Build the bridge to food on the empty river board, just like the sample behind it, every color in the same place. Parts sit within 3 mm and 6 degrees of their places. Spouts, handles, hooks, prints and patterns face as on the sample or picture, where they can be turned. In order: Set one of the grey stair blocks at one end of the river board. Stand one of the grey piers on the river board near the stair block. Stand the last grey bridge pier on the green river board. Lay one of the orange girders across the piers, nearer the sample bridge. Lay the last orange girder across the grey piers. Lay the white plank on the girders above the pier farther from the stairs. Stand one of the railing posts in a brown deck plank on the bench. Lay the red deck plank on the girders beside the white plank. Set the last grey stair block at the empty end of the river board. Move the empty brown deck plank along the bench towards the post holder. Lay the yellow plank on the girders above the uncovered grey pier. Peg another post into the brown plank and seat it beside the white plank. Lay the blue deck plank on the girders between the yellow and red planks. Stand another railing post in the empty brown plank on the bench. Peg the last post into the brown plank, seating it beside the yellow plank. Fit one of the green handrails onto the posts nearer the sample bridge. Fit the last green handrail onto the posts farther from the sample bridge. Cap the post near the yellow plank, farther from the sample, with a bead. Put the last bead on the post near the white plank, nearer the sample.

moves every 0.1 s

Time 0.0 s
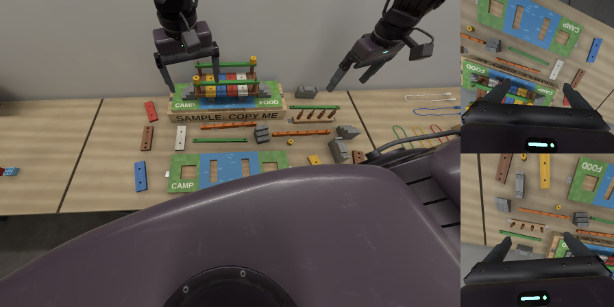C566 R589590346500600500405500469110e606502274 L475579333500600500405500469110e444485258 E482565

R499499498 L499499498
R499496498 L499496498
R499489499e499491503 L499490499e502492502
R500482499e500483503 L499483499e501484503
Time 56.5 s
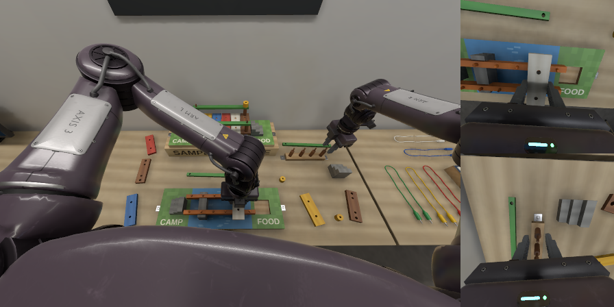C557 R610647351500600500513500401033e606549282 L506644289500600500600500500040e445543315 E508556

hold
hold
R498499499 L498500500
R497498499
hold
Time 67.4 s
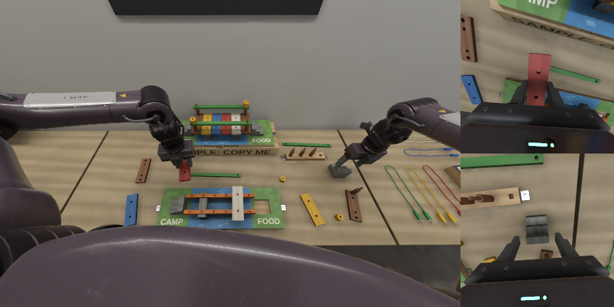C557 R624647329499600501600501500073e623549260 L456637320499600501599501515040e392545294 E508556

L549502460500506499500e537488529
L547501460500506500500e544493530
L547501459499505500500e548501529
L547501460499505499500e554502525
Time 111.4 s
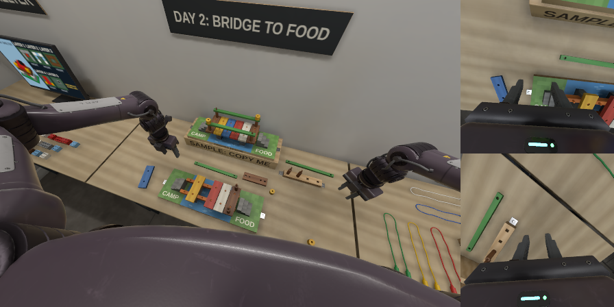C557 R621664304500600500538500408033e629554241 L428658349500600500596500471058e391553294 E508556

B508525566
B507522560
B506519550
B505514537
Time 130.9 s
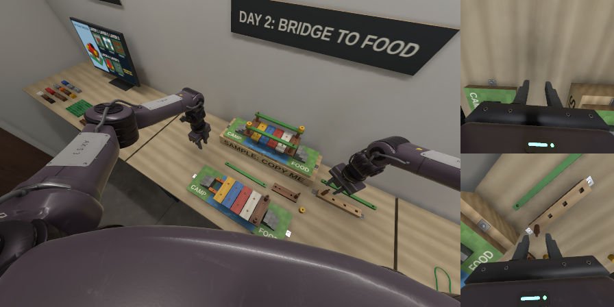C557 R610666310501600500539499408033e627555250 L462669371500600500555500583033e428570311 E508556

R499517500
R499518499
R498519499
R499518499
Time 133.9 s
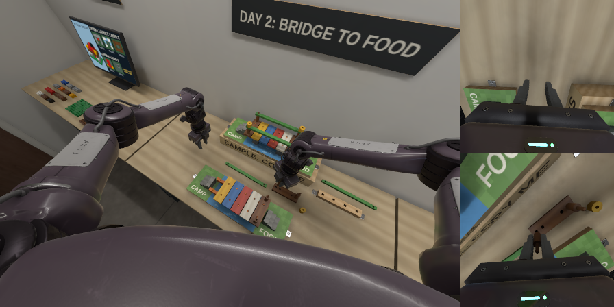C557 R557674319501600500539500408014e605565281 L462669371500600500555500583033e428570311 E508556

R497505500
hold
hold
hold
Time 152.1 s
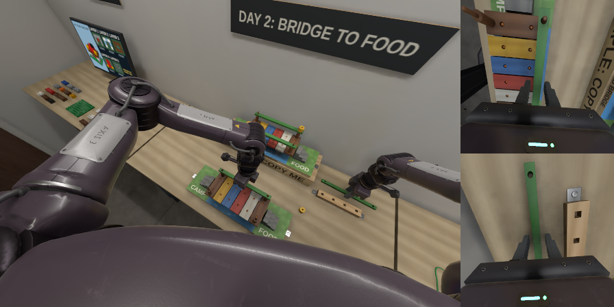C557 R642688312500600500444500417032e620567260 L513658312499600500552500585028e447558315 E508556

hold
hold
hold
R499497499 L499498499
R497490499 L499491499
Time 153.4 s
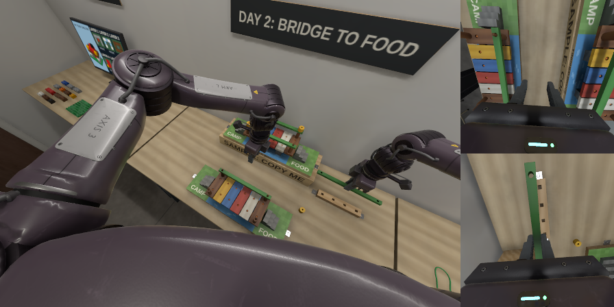C557 R622657309501600501444501417015e628552242 L523642335499600500557501582041e460544313 E508556

R446472491 L517482543500503500500
R441484491499499500500 L512486532501502500500
R439494491 L508490520501501499500
R438498491e492497527 L503496509
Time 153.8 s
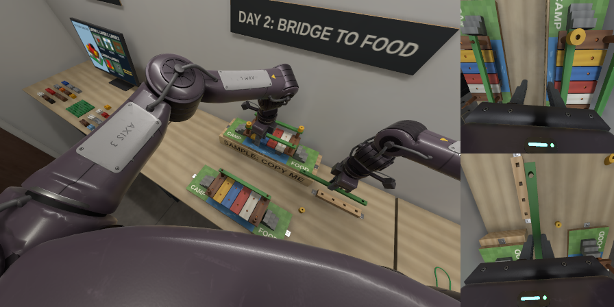C557 R594647305500600500445501416015e627551245 L531635353499600500560501580041e473545309 E508556

R437499490 L500499502
R437499490 L498499499501500500500
R438500490500499500500
R439500490e477501542
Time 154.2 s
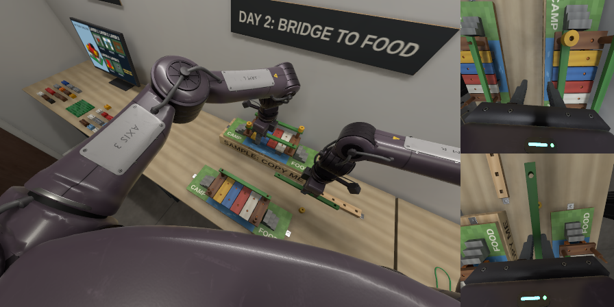C557 R571647301501600500445500416015e622551260 L532635354500600500561500580041e475545308 E508556

R440499491e471501546 L498500498
R439499490500499501500e466502546
R438499490e458496546
R439499491e451496544
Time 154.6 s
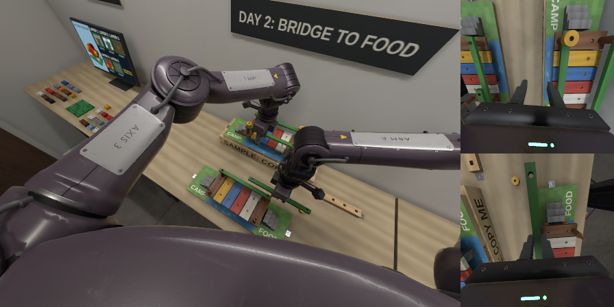C557 R541647296500600500447500415015e606550281 L532635354499600500561500580041e475545308 E508556

R438499491e444493541
R438499490500499500500e441495535
R440499490500499500500e442500527
R446501490e449505519
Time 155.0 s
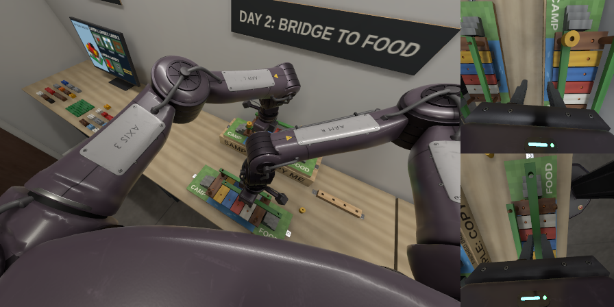C557 R514646292501600500447500415015e581548296 L532634354500600500561500580041e476545308 E508556

R454502492
R469506494
R484507497
R494504499
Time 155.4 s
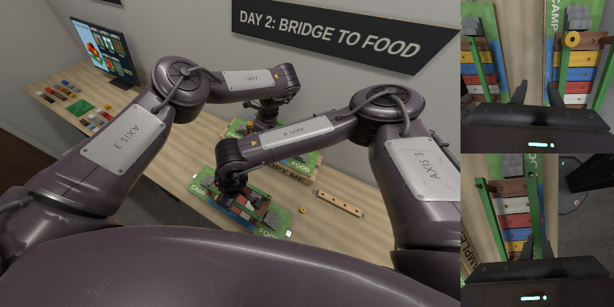C557 R500649290501600500448500415015e566552300 L532635354500600500561500580041e476545308 E508556

hold
R500500499
R500500499500499500500
hold
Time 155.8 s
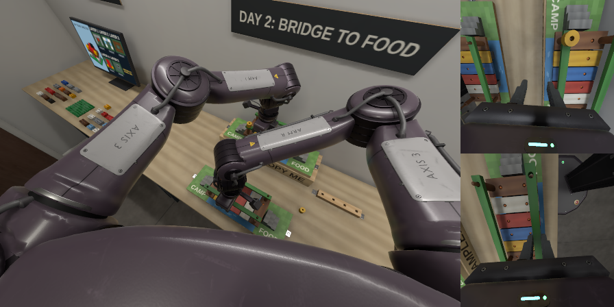C557 R500650290500600500448500415015e566552300 L532635354500600500561500580041e476545308 E508556

hold
hold
R500499499
R501499499
L499499497
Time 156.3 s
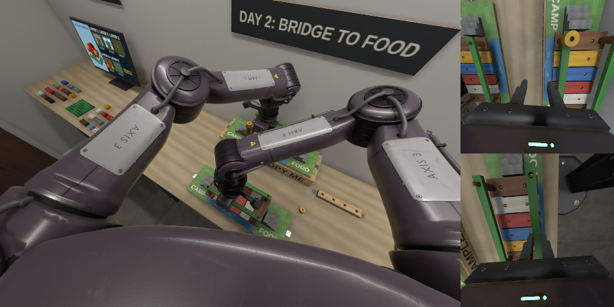C557 R500650290500600500448500414015e566552300 L532635354500600500561500580041e476545308 E508556

hold
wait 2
R500500499
R500501499499500499500
R500503499
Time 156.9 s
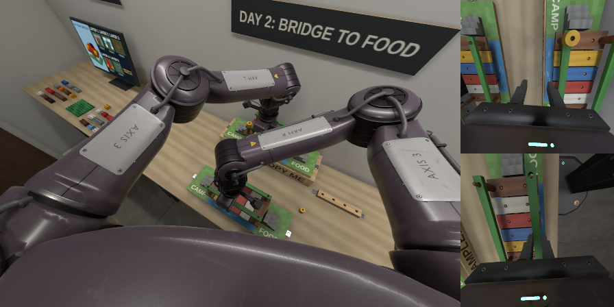C557 R500650290501600499448500414015e566552300 L532635353500600500561500580041e476545308 E508556

R499504499
R499504499
R499504499
R499505499
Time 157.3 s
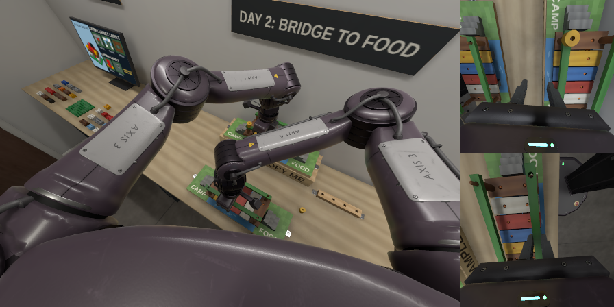C557 R500652290501600499448500414015e565554300 L532635353500600500561500580041e476545308 E508556

R500505499
R500504499
R499504499
R499505499
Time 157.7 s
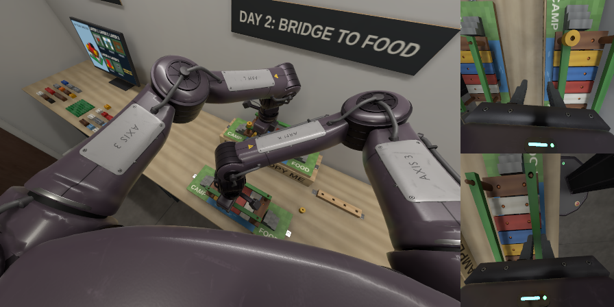C557 R500654291501600499448500414015e565555300 L532635353500600500561500580041e476545308 E508556

R500505499
R500504499
R499504499
R499503499
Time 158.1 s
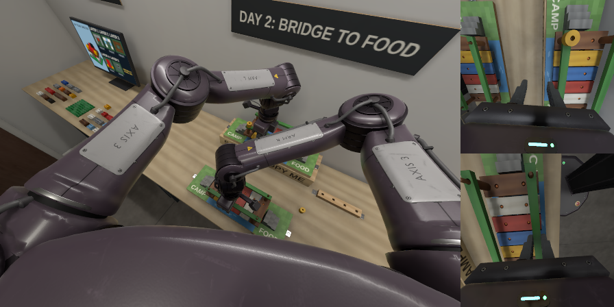C557 R500657291501600499448500414015e565557300 L532635353500600500561500580041e476545308 E508556

hold
hold
R500500499500501500513
hold
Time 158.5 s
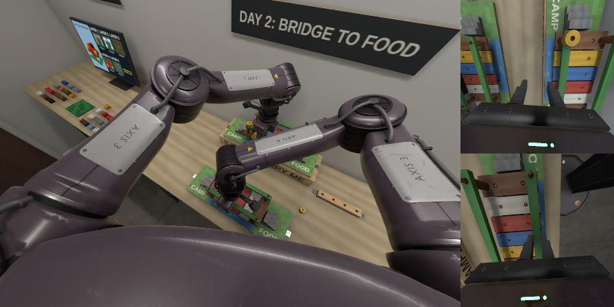C557 R500657291500600499448499415015e565557300 L532635353500600500561500580041e476545308 E508556

hold
hold
hold
hold
R500498498 L499500497
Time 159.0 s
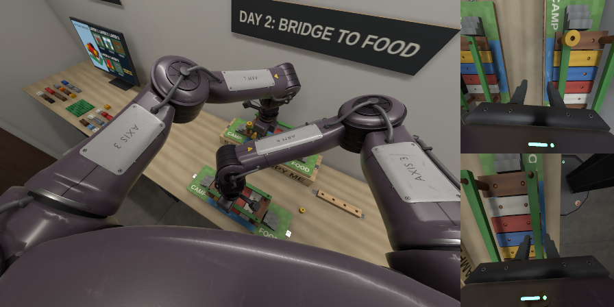C557 R500657291501600499448499415028e565557300 L532635353500600500561500580041e476545308 E508556

R500492498 L500506493
R501485499500499500513 L501515487
R511484497500500500500 L504526478
R523486494e524488496 L505534471
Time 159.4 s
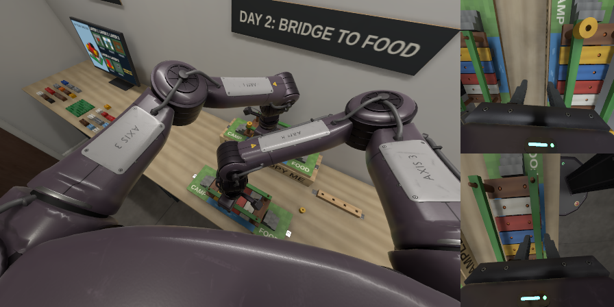C557 R503652290501600499448499415028e568554300 L533641348500600500561500580041e475548309 E508556

R537488490500502500500e537487491 L506540466
R548490487500502500500e548489485 L508543464500501500500
R554495487500502500500e555493478 L508541466
R556502487500503500500e555496472 L507536470
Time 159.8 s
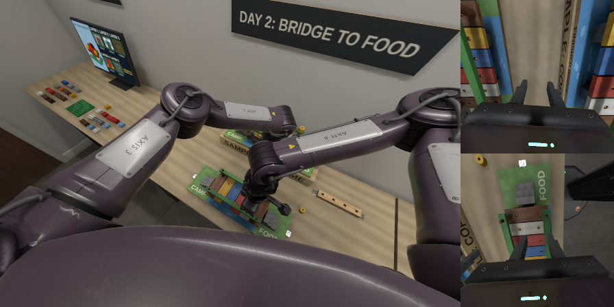C557 R519648286500600499446500416041e588549293 L536658335499600500561500579041e475558308 E508556

R553512486500503500500 L504526478
R550522487 L502516485
R546529488500502499500 L499507492
R544533489501503500500e539519456 L498502497
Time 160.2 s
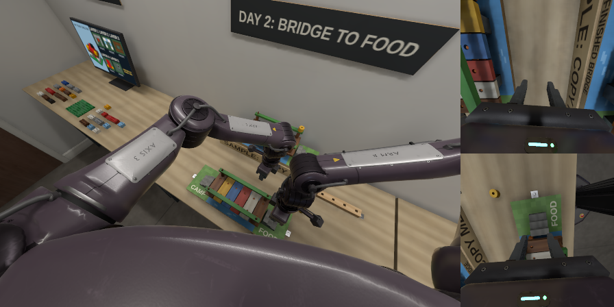C557 R545657281500600499442499418041e609553278 L538668327499600500561500579041e476563307 E508556

R544534489501502500500e537526447
R544534488500502499500e531523448
R541532489e523517452
R537527491501501500500
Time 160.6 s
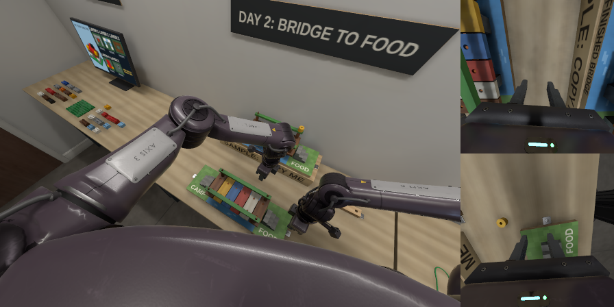C557 R562671277500600499440500420041e623562256 L538669327499600500561500579041e475563307 E508556

R527520494501501500500
R516512496
R506505498
R501501499
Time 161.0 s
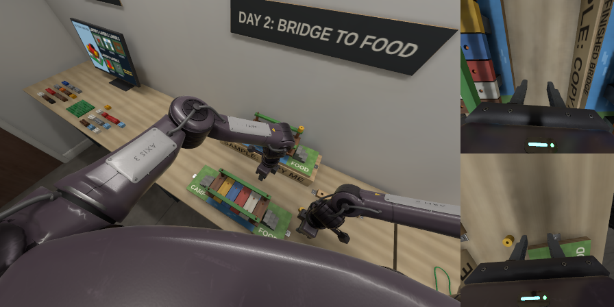C557 R573679275500600500439500421041e626563248 L538669327499600500561500579041e475564308 E508556

hold
hold
hold
hold
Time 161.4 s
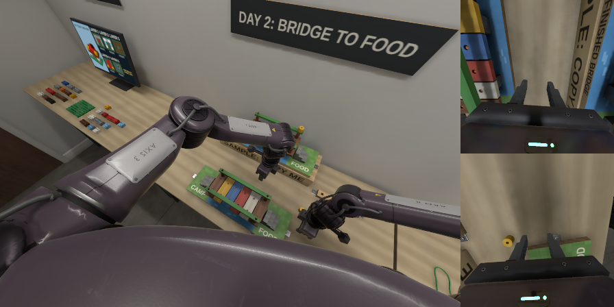C557 R573679274500600500439500421041e626563248 L538669327499600500561500579041e476563307 E508556

R498499500
R497499500
hold
hold
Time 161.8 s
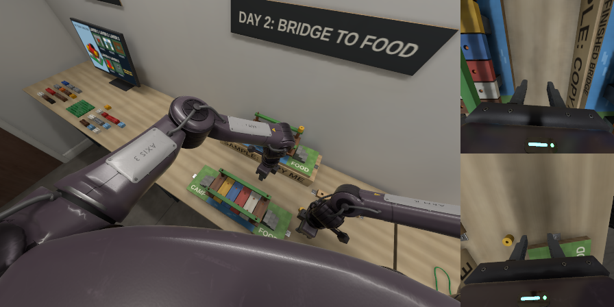C557 R573679275500600500439500421041e626563248 L538669327499600500561500579041e476563307 E508556

hold
B498498495
B493491482
R500499498500501500500 B486483465
